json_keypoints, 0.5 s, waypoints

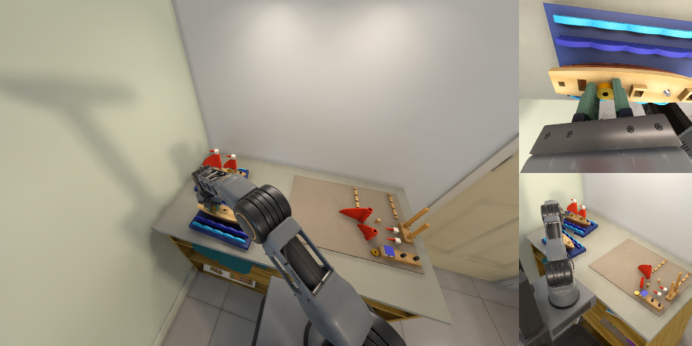R 378 501 906, 0 0 -100, 21 -98 0, 24. Base. Camera 18 189 1555, 67 19 -71, 27 -96 0
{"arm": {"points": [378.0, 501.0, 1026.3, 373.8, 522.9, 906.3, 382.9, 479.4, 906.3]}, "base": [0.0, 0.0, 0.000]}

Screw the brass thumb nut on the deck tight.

{"arm": {"points": [378.4, 500.7, 1026.0, 387.0, 506.1, 906.0, 370.2, 494.7, 906.0]}}
